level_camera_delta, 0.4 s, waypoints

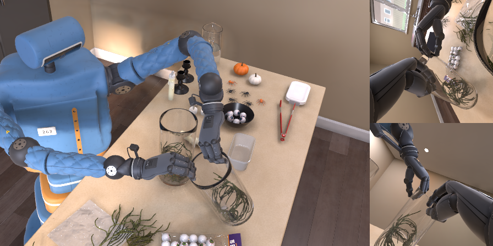R 75 850 773, 89 46 0, 45 -86 -23, 1, tips 17 39 122, 24 57 124, 6 56 125, -14 68 121. L 163 831 823, 50 84 -21, 43 -4 90, 0, tips 17 -42 123, 25 -60 122, 6 -58 125, -14 -67 121. Camera 1087, 5 65 76, 100 -7 0

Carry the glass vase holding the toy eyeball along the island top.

R507512500500501498499t503524489i499489496m500491495r500497499 L505509500498501500500t503476489i500502500m500513493r500505498
